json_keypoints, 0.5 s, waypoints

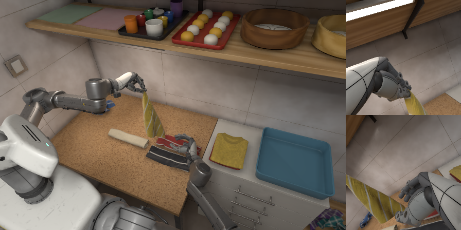R 563 -131 990, 17 95 -25, 98 -17 0, 32, tips 15 27 134, 26 75 135, 7 75 135, -11 44 71. L 646 61 1200, 45 -34 -83, -86 7 -50, 0, tips 17 -42 136, 26 -51 135, 8 -52 136, -11 -47 60. Base. Camera -26 -429 1806, 64 33 -69, 40 -91 -5
{"right": {"points": [542.5, -246.0, 1019.8, 537.3, -127.0, 990.2, 588.1, -135.9, 990.2], "thumb": [14.7, 26.9, 134.1], "index": [25.9, 74.8, 135.3], "middle": [6.9, 74.6, 135.1], "ring": [-10.6, 43.7, 71.0]}, "left": {"points": [592.6, 102.2, 1299.3, 637.5, 62.0, 1195.1, 654.8, 60.5, 1205.0], "thumb": [17.0, -42.3, 135.8], "index": [26.4, -51.2, 134.6], "middle": [8.4, -52.4, 135.9], "ring": [-10.8, -47.0, 60.2]}, "base": [0.0, 0.0, 0.000]}

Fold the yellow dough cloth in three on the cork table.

{"right": {"points": [542.5, -245.7, 1020.0, 537.2, -126.7, 990.4, 588.1, -135.6, 990.4], "thumb": [14.8, 27.5, 134.0], "index": [25.9, 74.3, 135.3], "middle": [7.1, 74.2, 135.3], "ring": [-10.6, 43.1, 71.0]}, "left": {"points": [589.7, 93.9, 1299.7, 633.7, 53.8, 1195.1, 651.0, 52.2, 1204.9], "thumb": [20.1, -64.5, 126.7], "index": [22.9, -42.4, 131.2], "middle": [5.4, -43.5, 130.4], "ring": [-10.8, -47.1, 60.2]}, "base": [-0.1, -0.1, 0.000]}
